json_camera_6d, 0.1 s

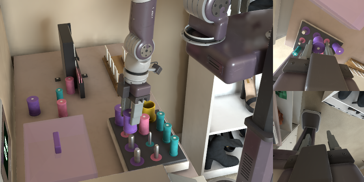R 381 -294 1411, 1 84 55, 69 -40 60, 56. L -18 73 1111, -12 86 49, -55 -47 69, 41. Base. Camera 1616, 0 -83 -56
{"right": {"position": [0.381, -0.294, 1.411], "rotation": [-0.723, -0.376, 0.580, 0.691, -0.400, 0.602], "gripper": 0.056}, "left": {"position": [-0.018, 0.073, 1.111], "rotation": [-0.827, 0.190, -0.530, -0.551, -0.465, 0.693], "gripper": 0.041}, "base": [0.000, 0.000, 0.000]}

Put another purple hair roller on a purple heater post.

{"right": {"position": [0.380, -0.294, 1.411], "rotation": [-0.723, -0.376, 0.580, 0.691, -0.399, 0.603], "gripper": 0.056}, "left": {"position": [-0.013, 0.076, 1.109], "rotation": [-0.817, 0.201, -0.541, -0.566, -0.459, 0.684], "gripper": 0.031}, "base": [0.000, 0.000, 0.000]}
